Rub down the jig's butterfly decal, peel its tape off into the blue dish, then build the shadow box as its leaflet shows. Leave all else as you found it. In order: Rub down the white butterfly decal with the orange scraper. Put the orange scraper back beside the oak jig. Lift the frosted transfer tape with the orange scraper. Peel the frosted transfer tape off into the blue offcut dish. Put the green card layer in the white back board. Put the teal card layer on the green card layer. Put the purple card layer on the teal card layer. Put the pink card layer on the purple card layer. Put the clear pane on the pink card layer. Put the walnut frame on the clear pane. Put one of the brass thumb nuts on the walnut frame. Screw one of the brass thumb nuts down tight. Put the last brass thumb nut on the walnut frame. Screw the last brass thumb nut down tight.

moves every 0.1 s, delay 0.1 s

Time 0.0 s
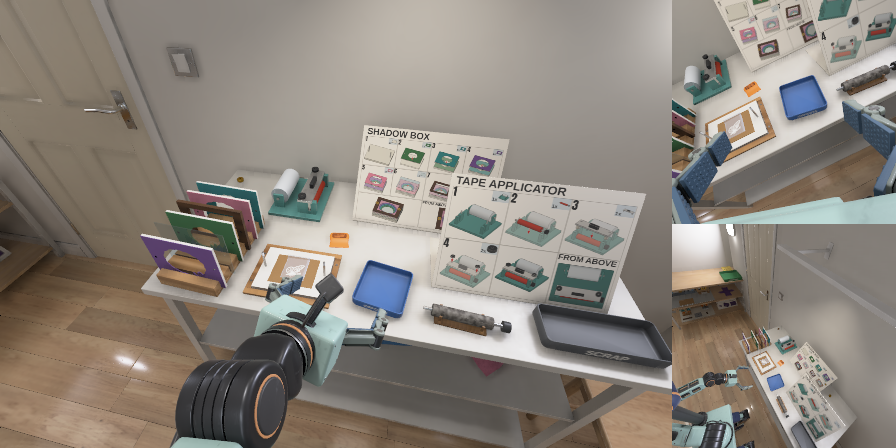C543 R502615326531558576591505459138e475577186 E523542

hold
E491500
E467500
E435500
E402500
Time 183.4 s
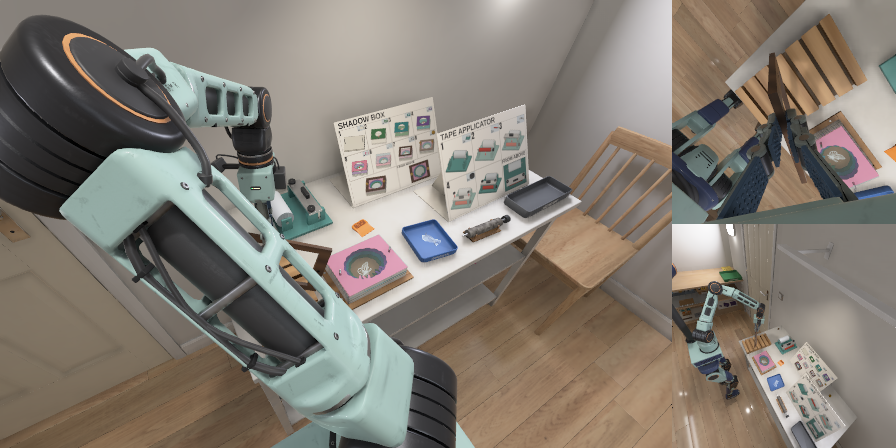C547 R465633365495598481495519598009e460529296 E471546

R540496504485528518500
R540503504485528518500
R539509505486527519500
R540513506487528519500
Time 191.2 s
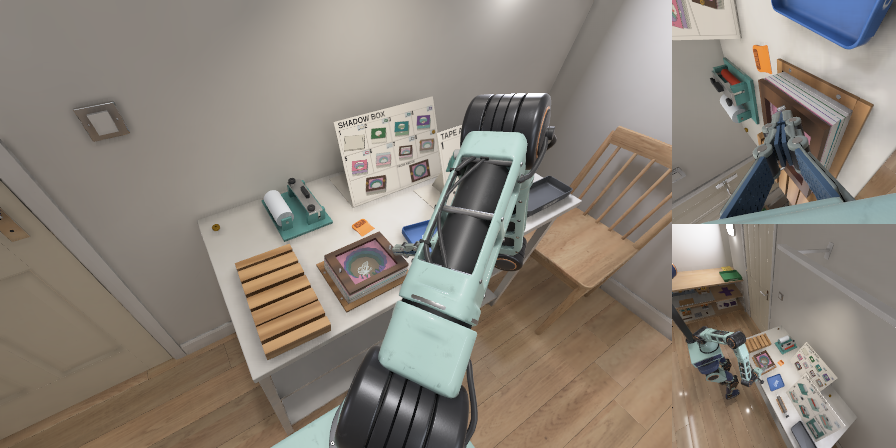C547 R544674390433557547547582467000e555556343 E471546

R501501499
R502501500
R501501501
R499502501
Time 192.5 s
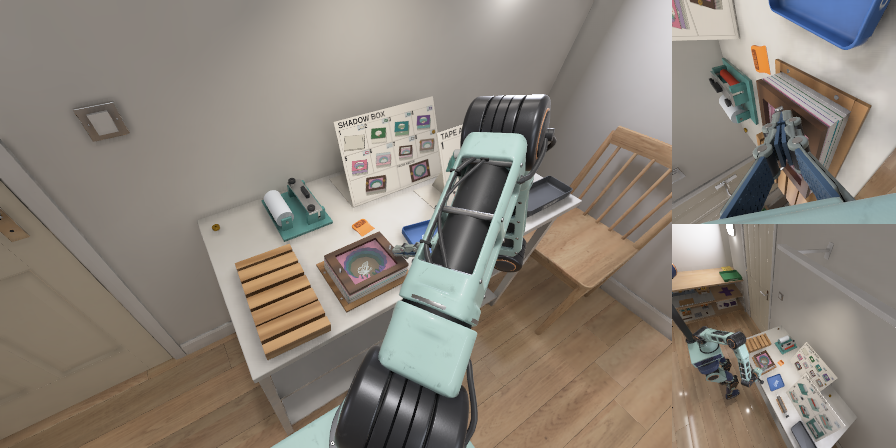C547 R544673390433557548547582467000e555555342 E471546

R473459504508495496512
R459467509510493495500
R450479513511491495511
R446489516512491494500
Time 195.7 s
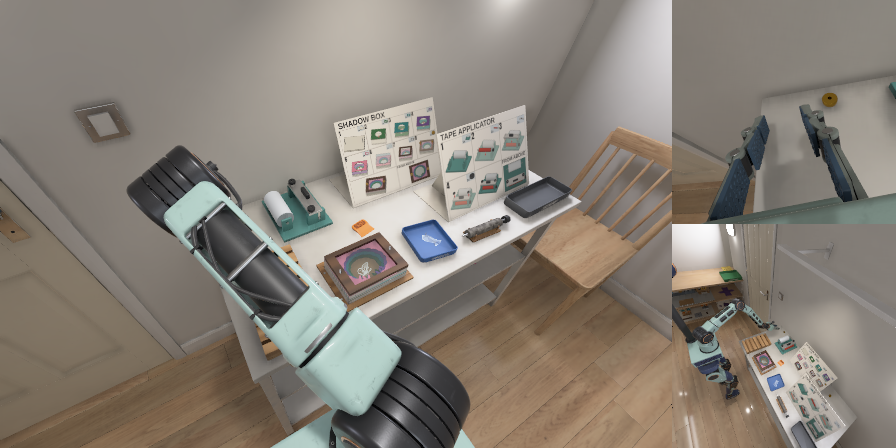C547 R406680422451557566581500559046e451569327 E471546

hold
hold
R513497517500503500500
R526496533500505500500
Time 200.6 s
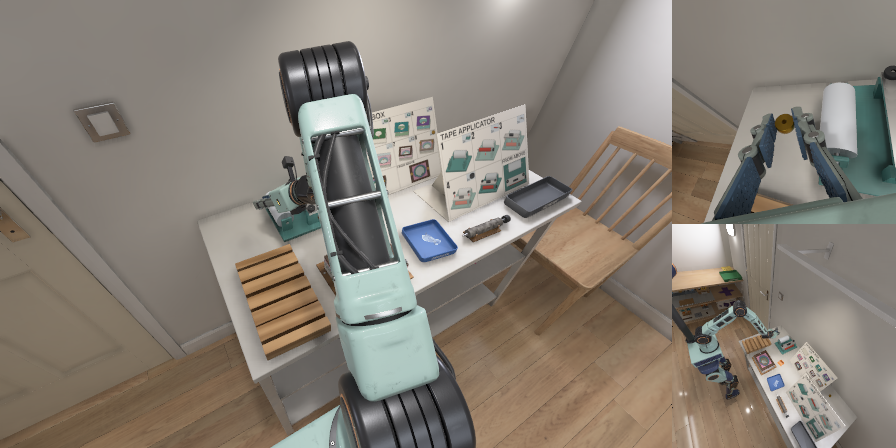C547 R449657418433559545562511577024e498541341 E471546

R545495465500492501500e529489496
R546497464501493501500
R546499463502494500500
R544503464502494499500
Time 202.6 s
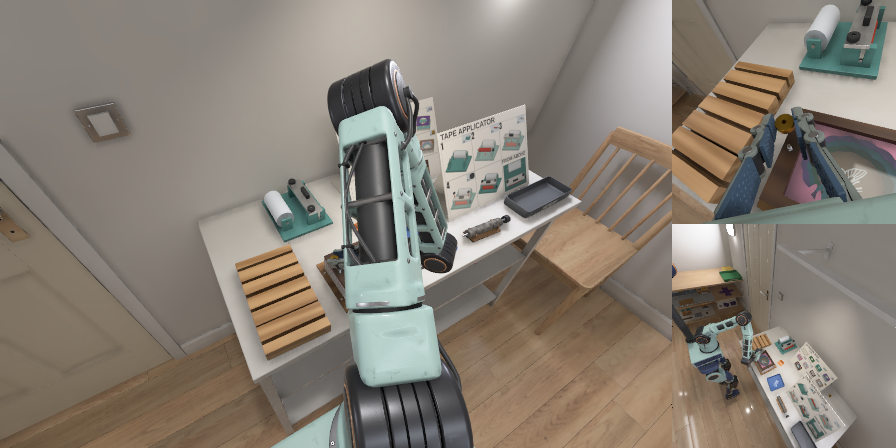C547 R501668377427557538546500589024e512551349 E471546

R510507493e475531512
R509507493e477532511
R505505496e486521506
R501504499e494511503
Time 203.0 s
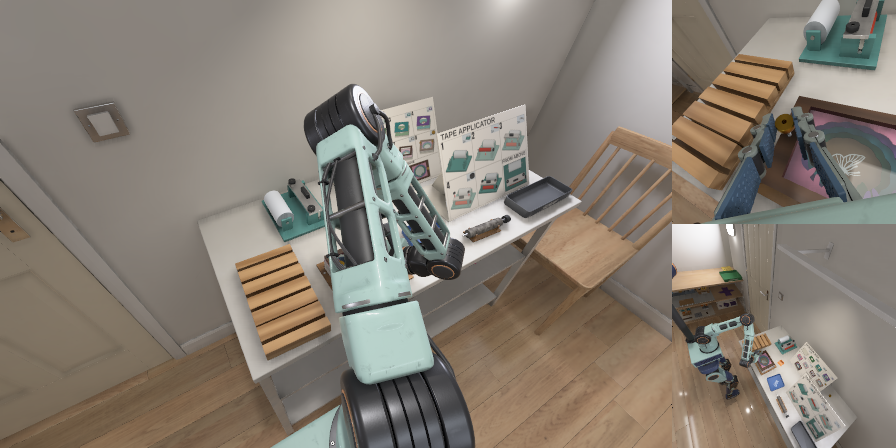C547 R505671374427557537546500589024e503562354 E471546

R498504500e497507502
R498504501
R499504500
R501504499e497506501
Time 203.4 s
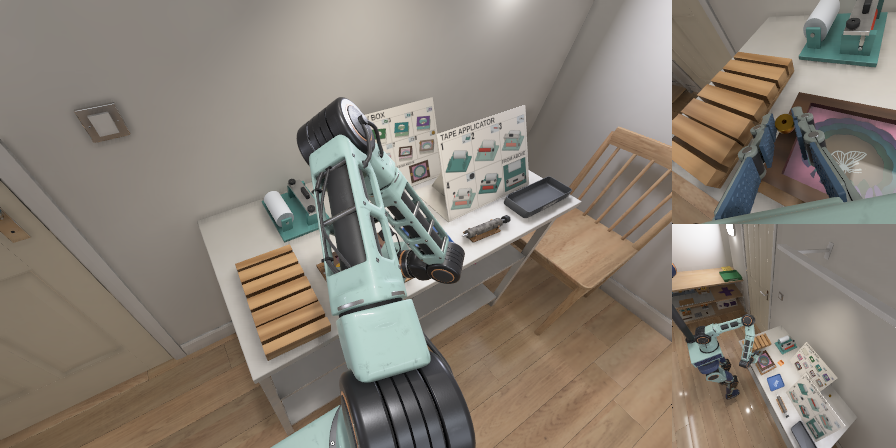C547 R505673374427557538546500589024e500566355 E471546

R501504499e495509502
R501506499e496508502
Re498505501
hold
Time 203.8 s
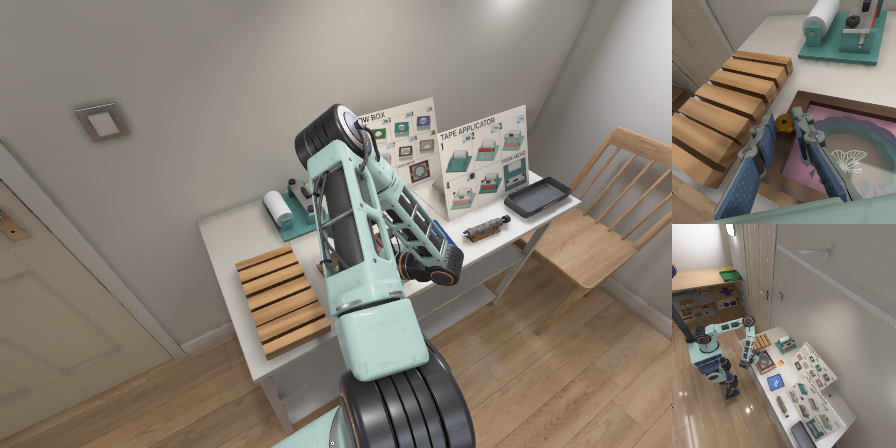C547 R505674374427557538546500589024e499569355 E471546

hold
R500500498500499500516
hold
hold
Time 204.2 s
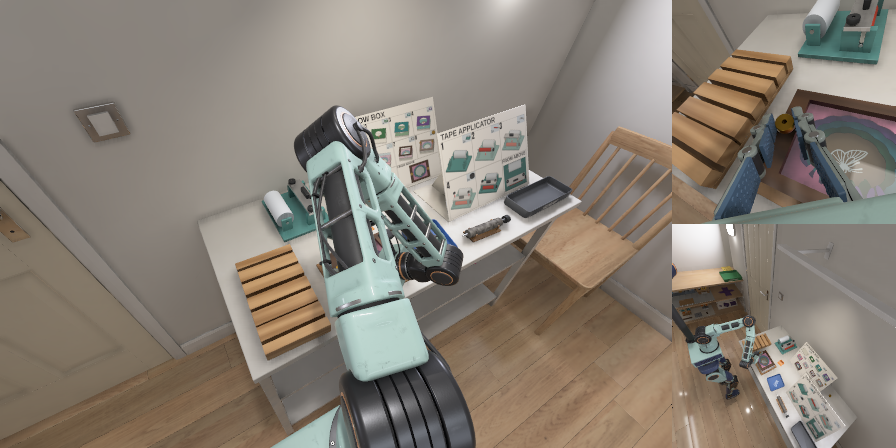C547 R505675374427557538546500589028e499569356 E471546

hold
hold
hold
R498494501491500484500
R496487503484499469500e434438452
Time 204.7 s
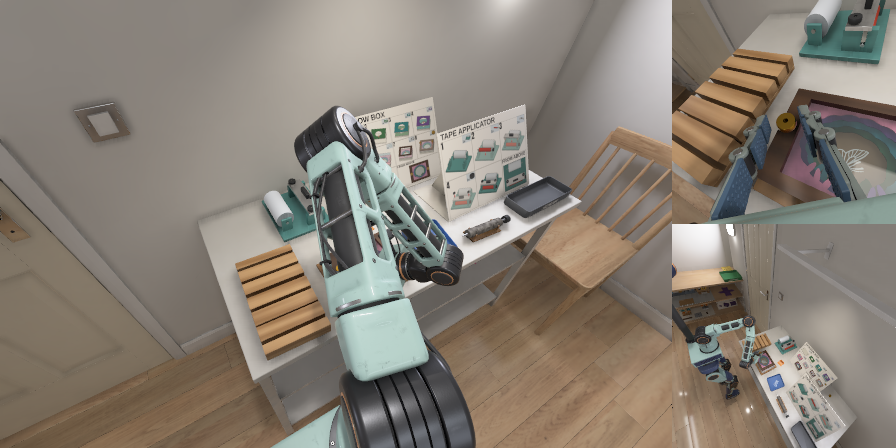C547 R505675374427557537545500589040e499569356 E471546

R493483502489489462500e430442439
R497484502495475458500e428465435
R497487503497465460500e434492443
R495489504495461463500e442511452
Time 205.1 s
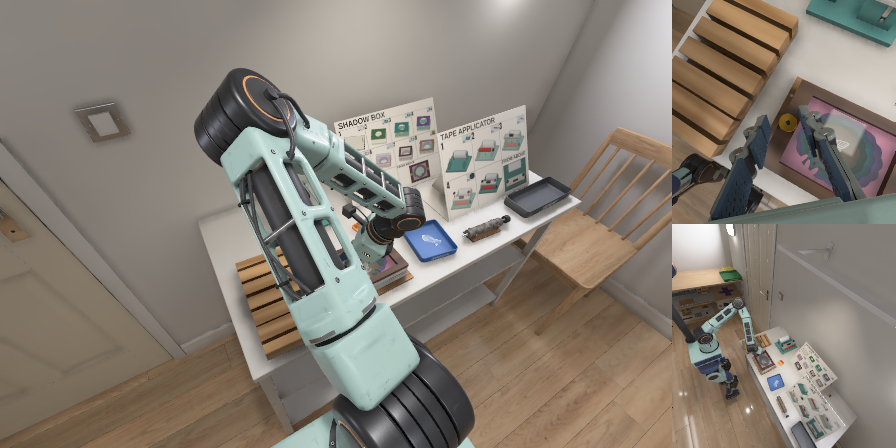C547 R504669374463591516526494596040e470549333 E471546

R496494504495460473500e461515469
R498497503497459484500e482508485
R500500501499464493500
R500500500500472498500e507489499
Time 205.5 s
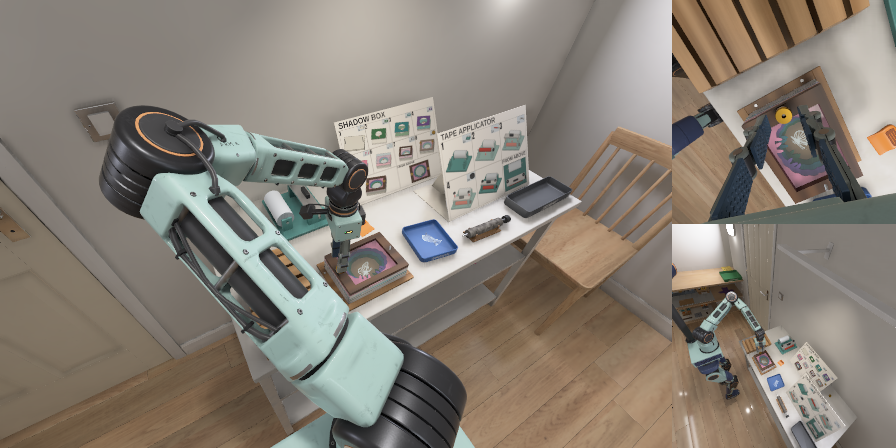C547 R503666375498600500465499594040e453552318 E471546

R501501498499477500500e531466505
R502501499499478500500e557447509
R502500500500473501500e575445510
R500498501500468501500e576457509
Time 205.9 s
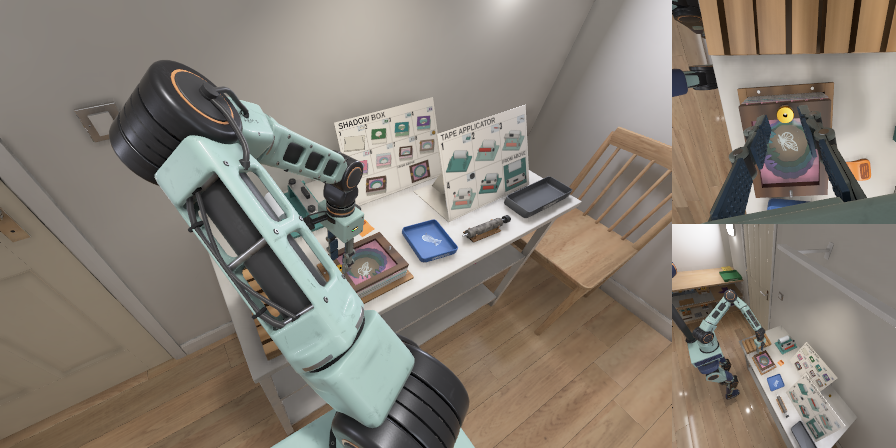C547 R503667375500600499432501573040e466539320 E471546

R499497502501476500500e552475505
R499498502501489500500
hold
hold
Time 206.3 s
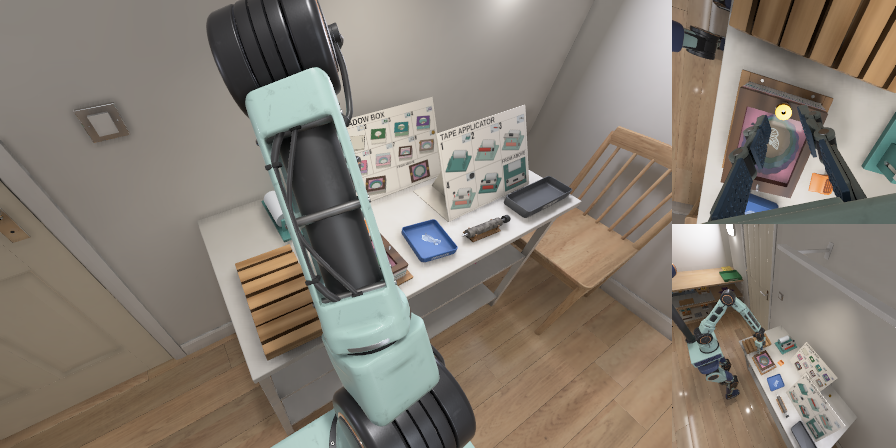C547 R502666376500600500411500545040e488527323 E471546

R500502499500500500496
R500508498500495500500e511501506
R499514498500491500500e519502511
R500514499500493500500e516503511
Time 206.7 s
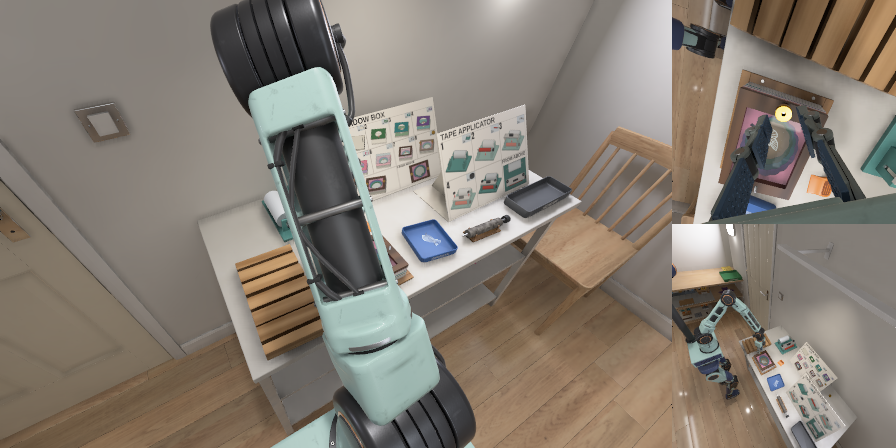C547 R502667375500600500409500542036e490527324 E471546

R499512499500497500476e509504509
R499507499500499500500e504503505
R500502500e502501502
hold
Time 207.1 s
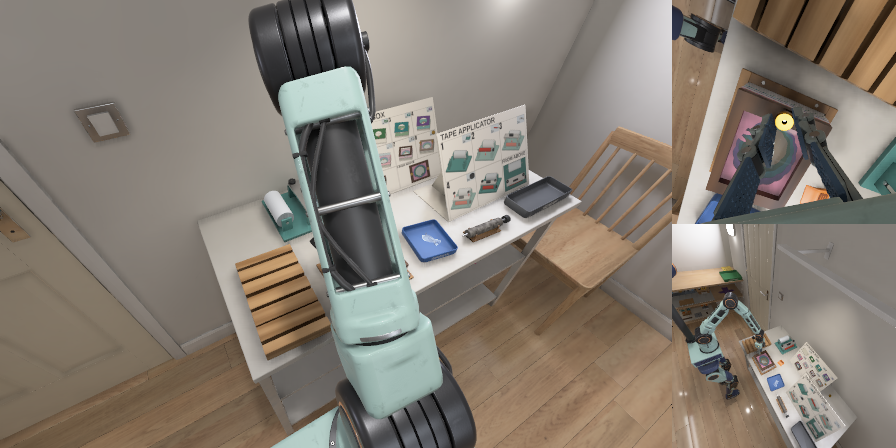C547 R502672375500600500407500536025e495529328 E471546

R500500501500504501500
R500500501500523501500
R500500501500544500500
R500500500500553500500
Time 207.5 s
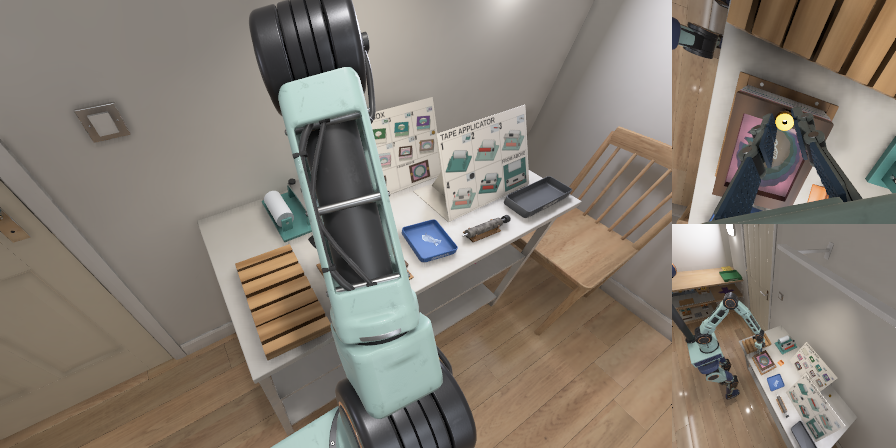C547 R502672375500600500413500550024e494529328 E471546

R500500500500554500500
R500500500500555499500
R500500499500555499500
R501500498500554499500
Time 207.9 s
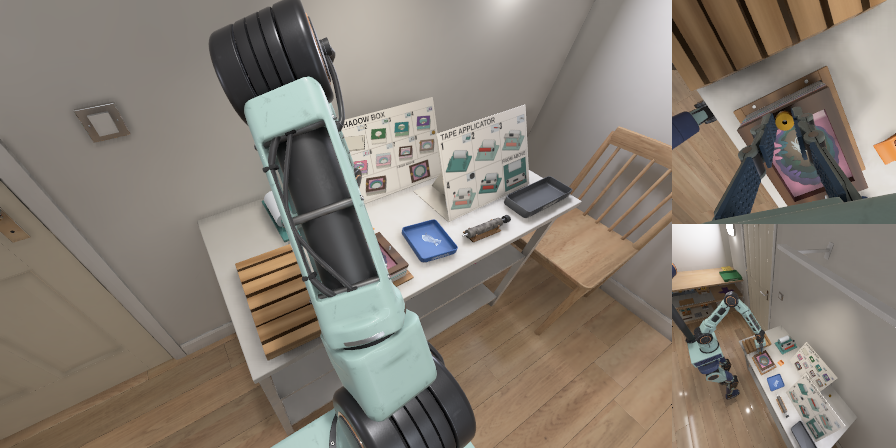C547 R502672375499600500478500598024e485532327 E471546

R501500498500554499500e475511495
R500500497499556499500
R500500497499555499500
R500500496499555500500
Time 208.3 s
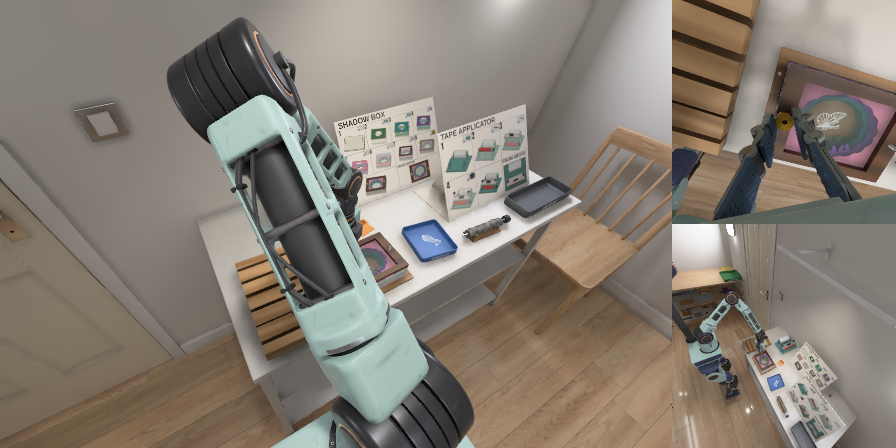C547 R502672375500600501557500582024e476536325 E471546

R499500495499554500500
R498500495499555500500
R498500495498555500500
R497500495498555500500
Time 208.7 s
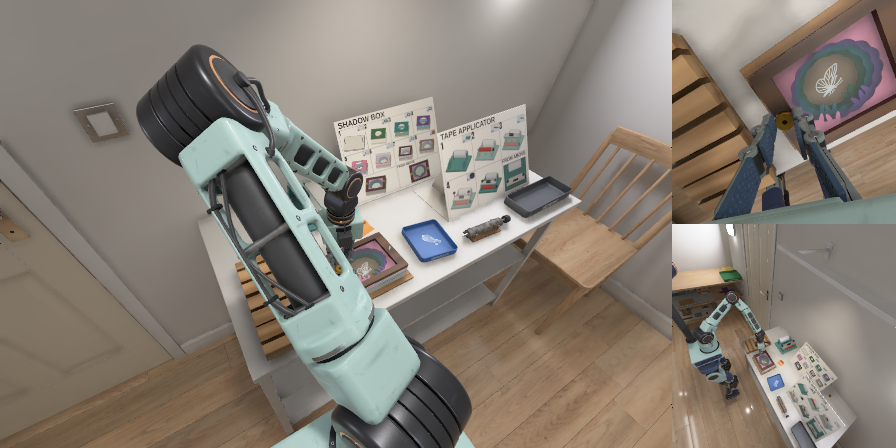C547 R503672376500600502599500511024e467541323 E471546

R497500495498551500500e480516495
R496500495499531501500e488510497
hold
R496500496498501501500
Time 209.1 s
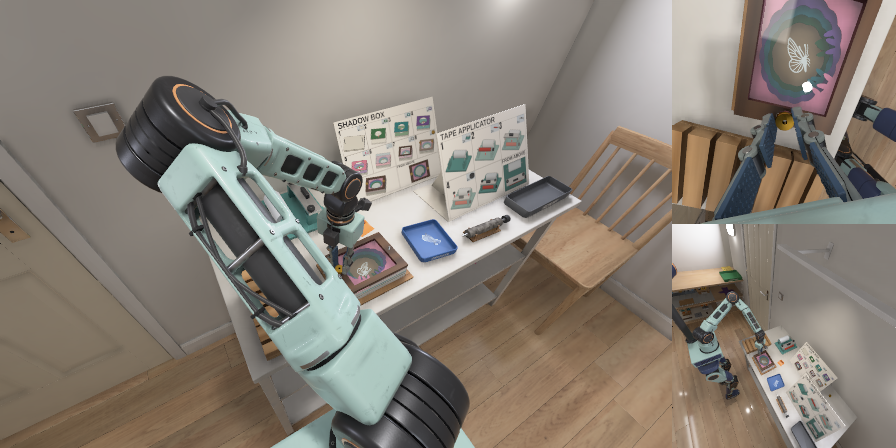C547 R503672375501600501584500445024e460547322 E471546

hold
hold
R497500498499522501500
R498500499499545501500
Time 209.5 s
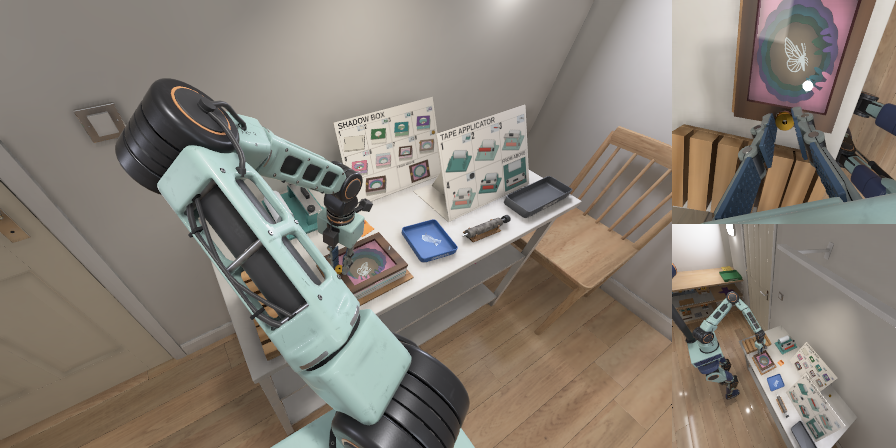C547 R503672376501600501583500444024e460547322 E471546

R498500500499553501500
R498500501499554501500
R498500501500555501500e489516499
R498500502500554500500
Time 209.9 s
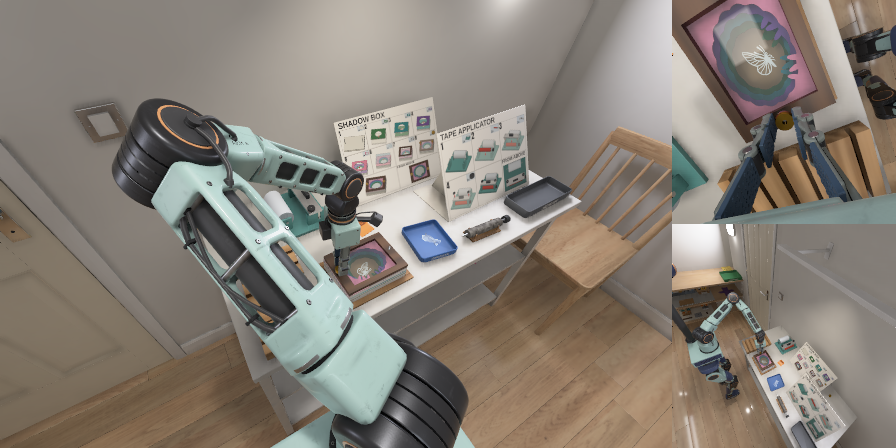C547 R503672376500600500521500402024e455553322 E471546

R498500503500555500500
R499500504500556500500
R500501503500555500500e491514499
R500501504501554500500
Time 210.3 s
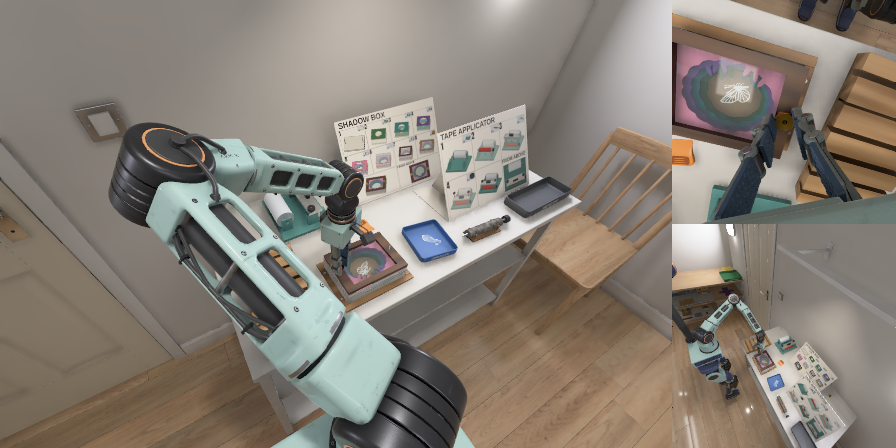C547 R503672376500600499441500419024e451559321 E471546

R501501504501555500500
R502501505500555500500e495513501
R503501506500555499500e494515501
R504501506501552499500e496511501
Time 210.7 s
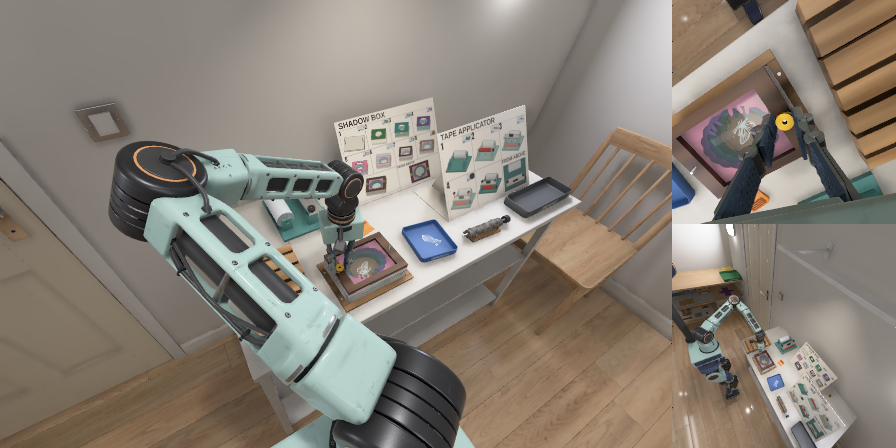C547 R503672376499600499401499489024e448564321 E471546

R504501506502537499500
R504501505502519499500
R504501505502511499500
R504501505501509499500
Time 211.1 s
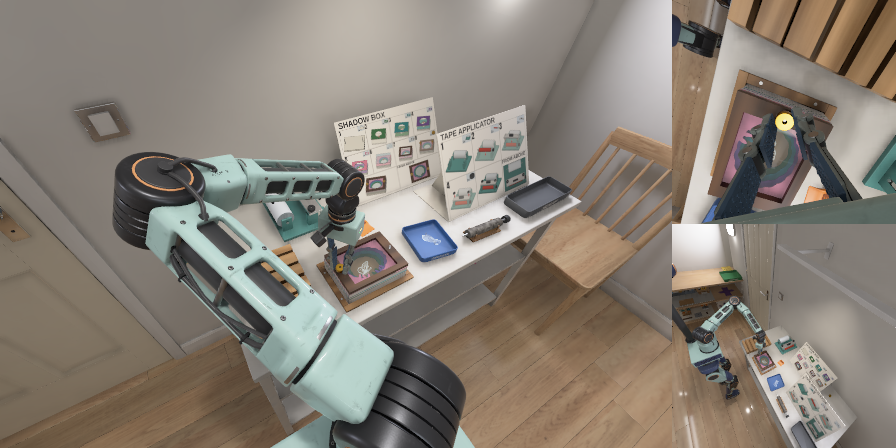C547 R503672376499600499410499543024e447567321 E471546

R504501505501509498500
R504501505502509498500
R505501505502509499500
R505501505501509499500
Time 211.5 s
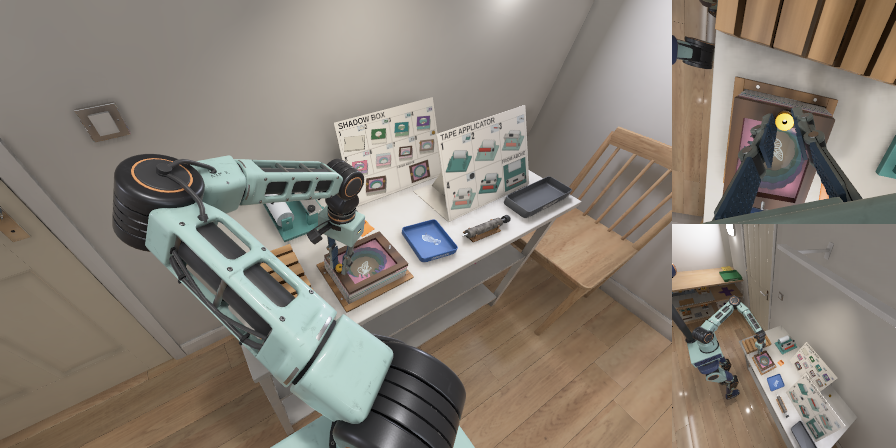C547 R503672376499600499417500555024e447567321 E471546

R505501505501509499500
R506502504501509498500e496511500
R507503503501510498500e484546497
R505502504501507498500e478577493
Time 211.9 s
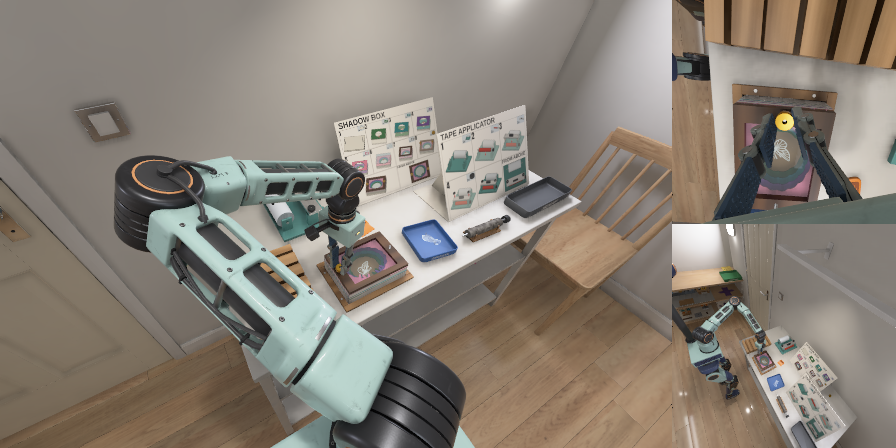C547 R503672376498600499425500566024e446569321 E471546

Re486558493
R504501504
hold
hold
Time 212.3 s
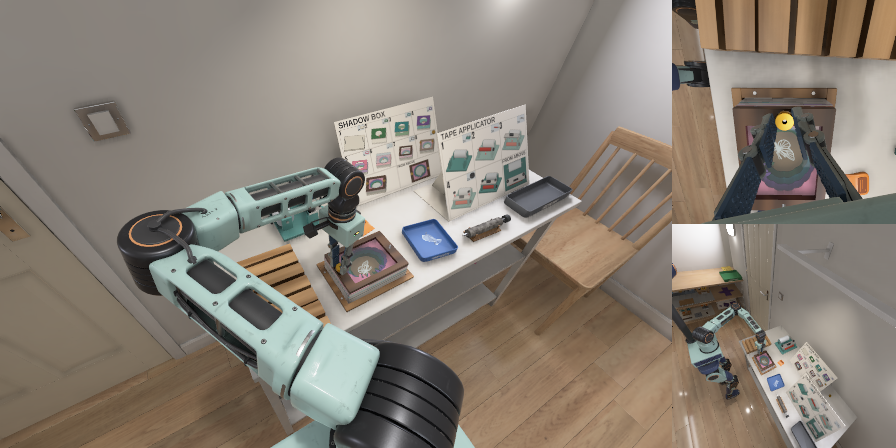C547 R503672376499600499430500571024e441589319 E471546

R504501504501500498511
hold
hold
hold
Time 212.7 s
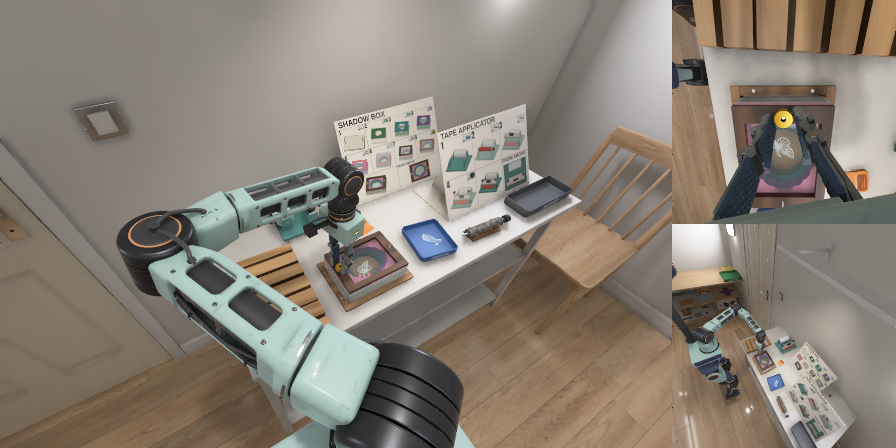C547 R503672377500600500430500572030e440589319 E471546

R501501499501496500500
R501501499501477500500e500502500
R500500499500456500500e499503499
R499500499500446500500
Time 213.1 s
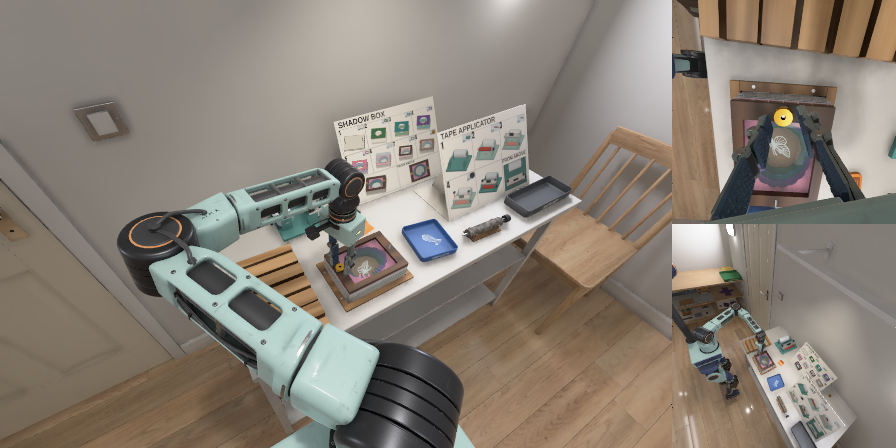C547 R504673377500600500420500560035e440590318 E471546

R499500499500445500500e499500498
R499499499500444500500e500500499
R500500499500444500500e500501500
R500500500500444500500e499500499
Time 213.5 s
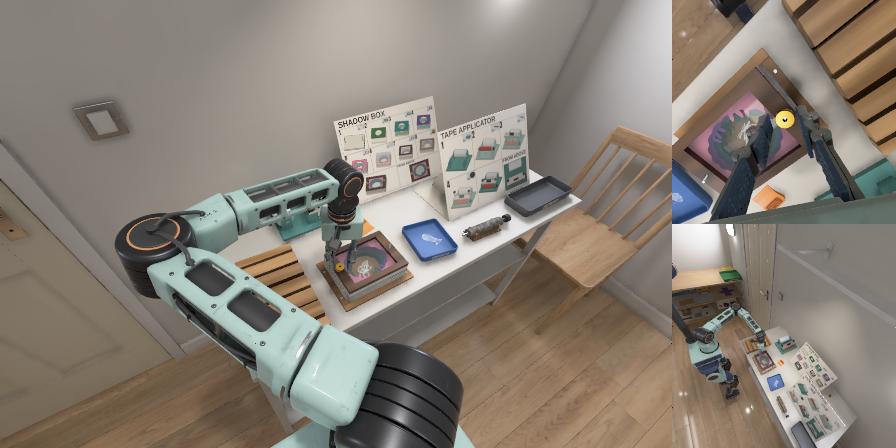C547 R504672377500600500402500483035e440589318 E471546

R500500499500446500500e500500500
R499500499500446500500
R499500499500445500500e501500501
R499500499500445500500
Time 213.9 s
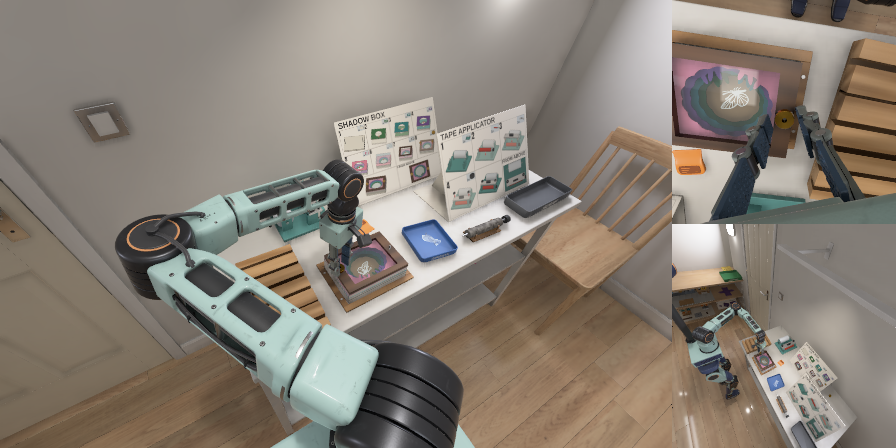C547 R503673376500600500448500415035e440590318 E471546

R499500500500444500500e499501498
R499500500500445500500e500501499
R500499499500446500500e501501501
R500499499500445501500
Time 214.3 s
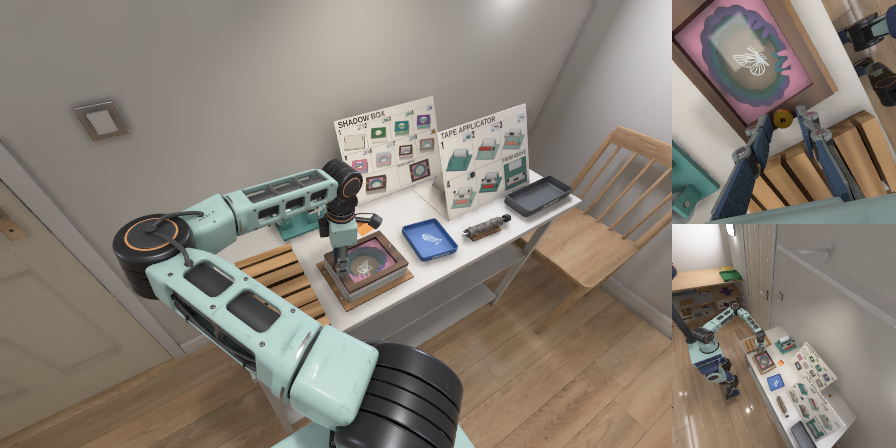C547 R503672376500600500528500404035e440589317 E471546

R500501499500445500500e501500501
R499501500500444500500e499502498
R499500499500446500500e499500498
R500499499500445501500e498500498
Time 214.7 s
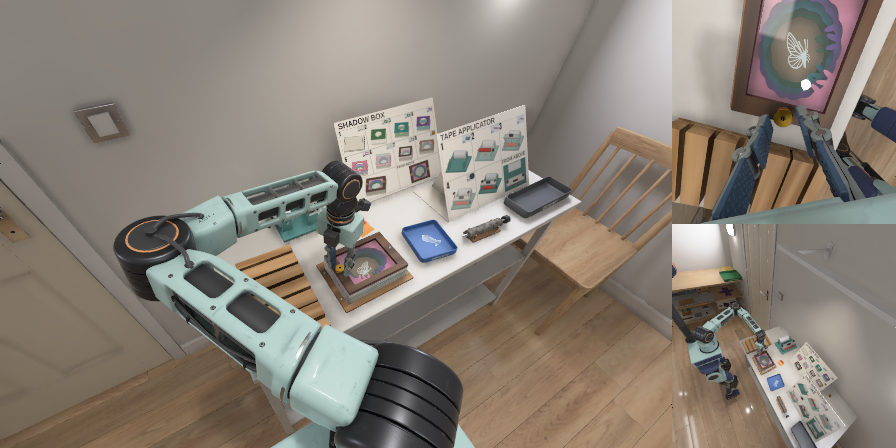C547 R503672376500600500591500457035e440589317 E471546

R500499500500445501500
R500501499500444500500e500501500
R499500499501445500500
R499500499500445501500e500500500
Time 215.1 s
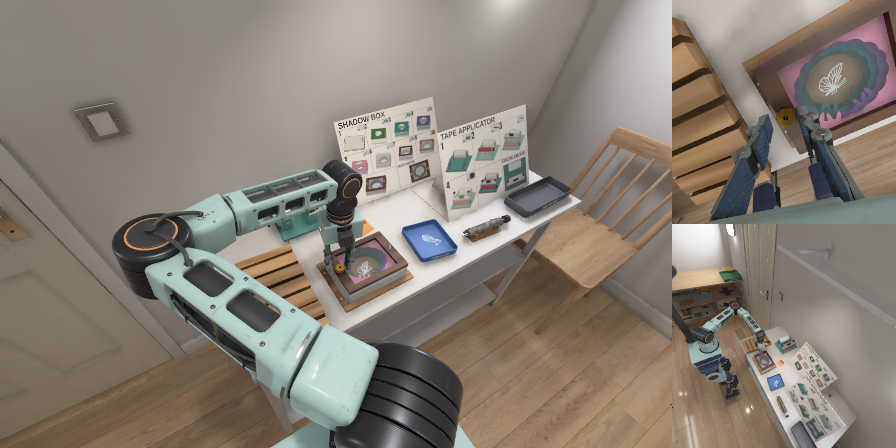C547 R503673375500600500592500539035e439590317 E471546

R499500500500444501500
R499500500500445500500e499500498
R499500499500446500500e499501499
R499500499500445500500e500501500
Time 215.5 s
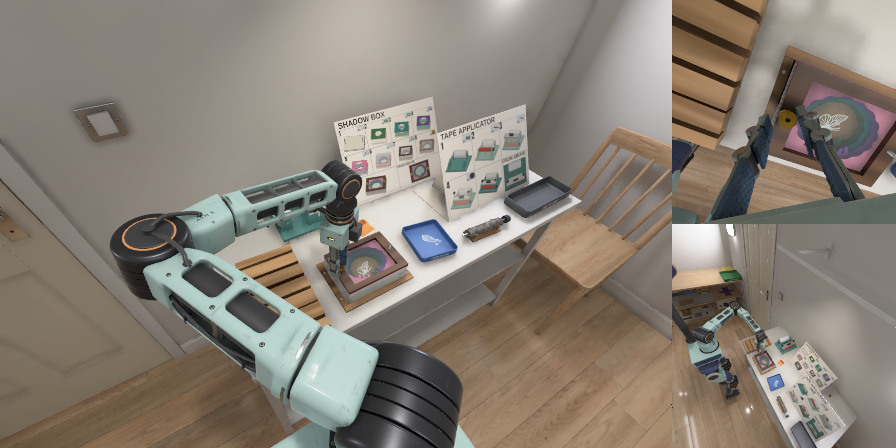C547 R502672375500600500533500595035e439588316 E471546

R499500499500448501500
R500500499500465500500e500499499
R501499500500484500500
R500500500500492500500
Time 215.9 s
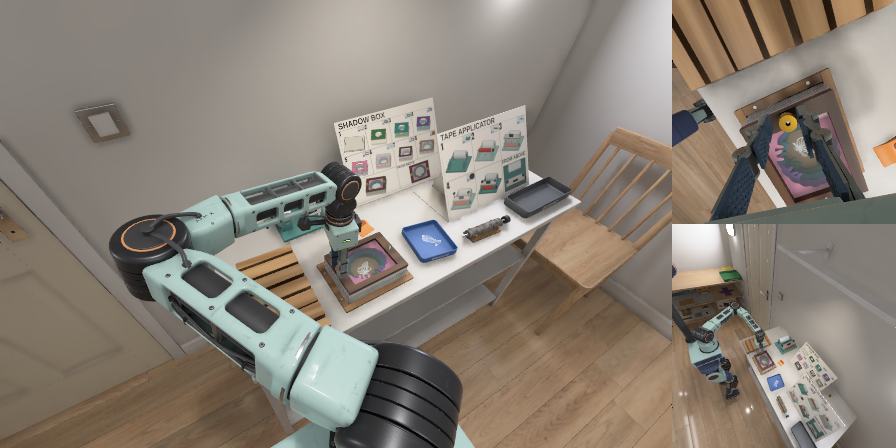C547 R502672375500600500464500593035e439588316 E471546

R500500500500495500500
R500500500500495500500
R501500500500495500500
R505503497498497500500e510465508
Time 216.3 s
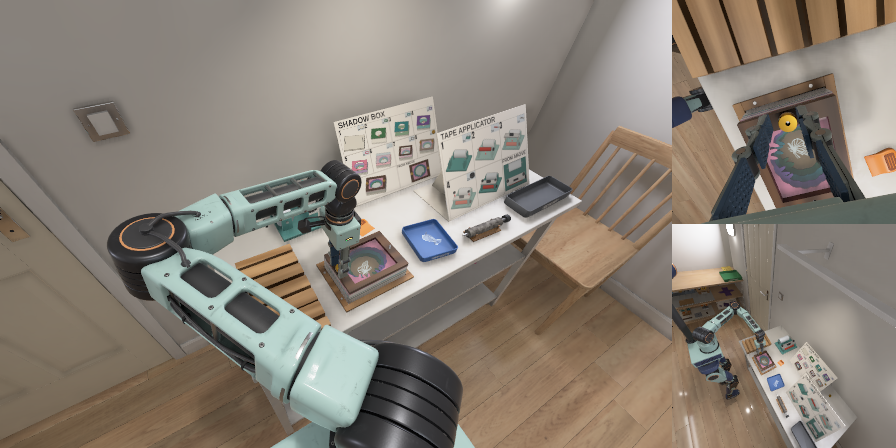C547 R502672375500600500454500589035e439588316 E471546

R506504496498497500500e524426513
R500499500500493500500e537410510
R498497500501492500500e539427507
R498497500501493500500e535449506
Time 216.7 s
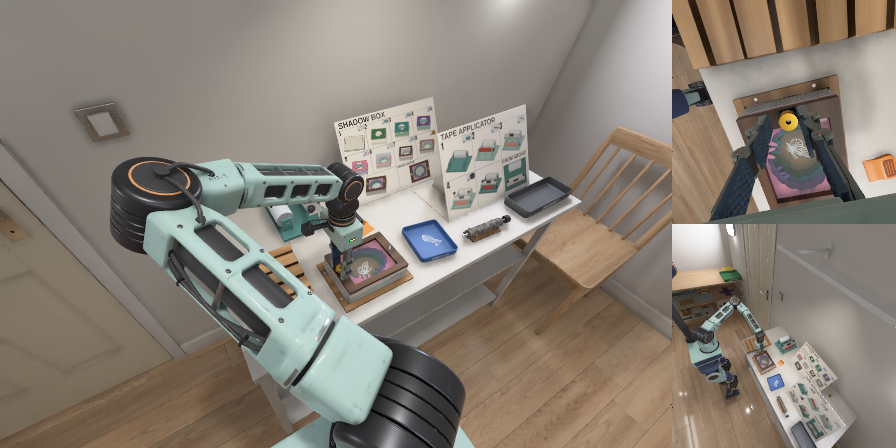C547 R503674374500600499447501585035e448563320 E471546

R499498501501494500500e530464505
R499498502500494500500e526473504
R500499501500494500500e521481504
R500500501500494500500e519484503
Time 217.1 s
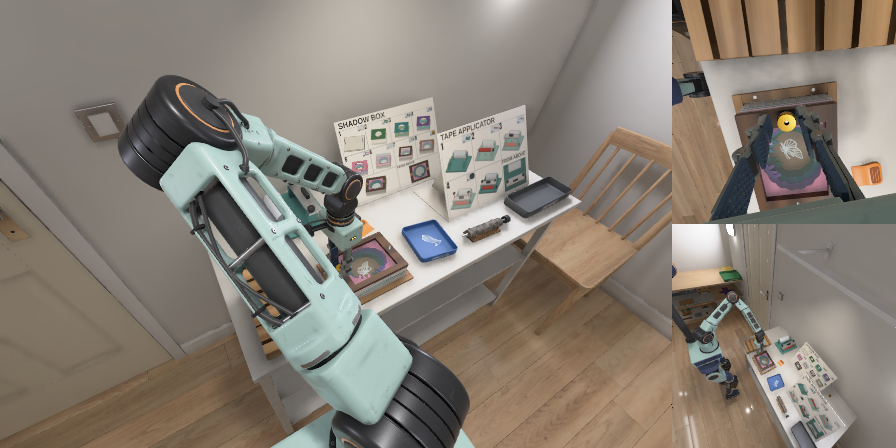C547 R502673375500600500439500579035e462545323 E471546

R500500500500494500500e518486503
R500500499500494500500e517488503
R500500499500494500500e517488503
R500500499500485500500e537480506
